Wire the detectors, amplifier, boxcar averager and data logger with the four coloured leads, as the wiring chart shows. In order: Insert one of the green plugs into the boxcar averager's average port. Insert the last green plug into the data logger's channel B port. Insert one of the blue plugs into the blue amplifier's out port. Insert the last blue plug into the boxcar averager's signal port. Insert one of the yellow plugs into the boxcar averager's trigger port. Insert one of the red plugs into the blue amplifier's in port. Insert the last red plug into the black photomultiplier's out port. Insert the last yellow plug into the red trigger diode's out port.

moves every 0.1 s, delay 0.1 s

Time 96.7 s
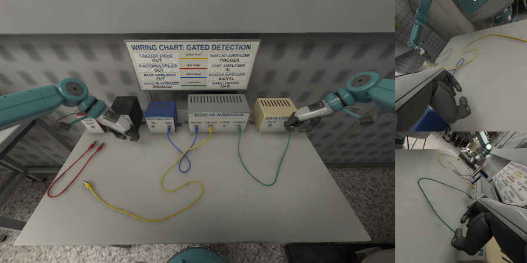C549 R595611345500600500401500516007t518531607i518563608m507543574e619544277 L432613338503599510403501524007t517469606i518437608m506456574e383549279 E500549

L486501500
hold
hold
L501500500
hold
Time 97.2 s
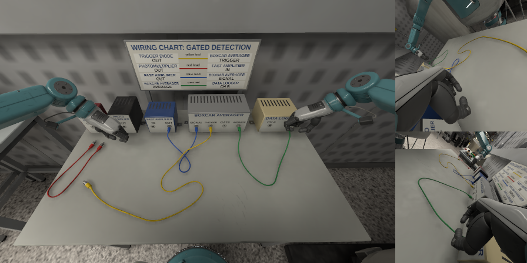C549 R595611345500600500401500516007t518531607i518563608m507543574e618544277 L427613338503599510404500527007t517469606i518437608m506456574e383549278 E500549

hold
B500504500
B500516500
B499532500
R497499500500500500500 B499544501
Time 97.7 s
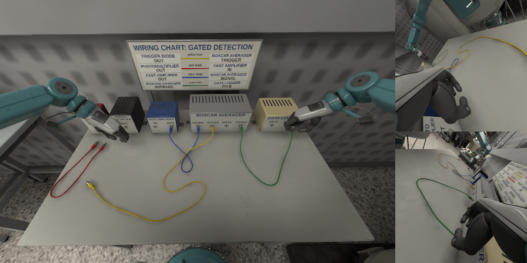C549 R594611345500600500401500516007t518531607i518563608m507543574e618544277 L427613338502600510404500527007t517469606i518437608m506456574e382549278 E500549

B499549501
B499545501
B499533500
B500516500
hold
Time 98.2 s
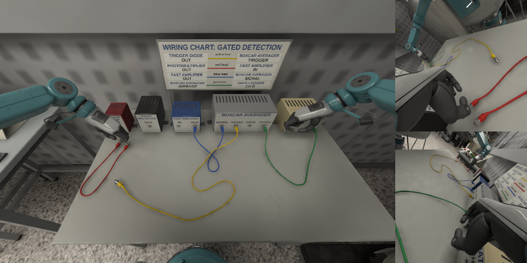C549 R595611345500600500401500516007t518531607i518563608m507543574e619544277 L427614338503599510404501527007t517469606i518437608m506456574e384549278 E500549

hold
R501500500
hold
hold
hold
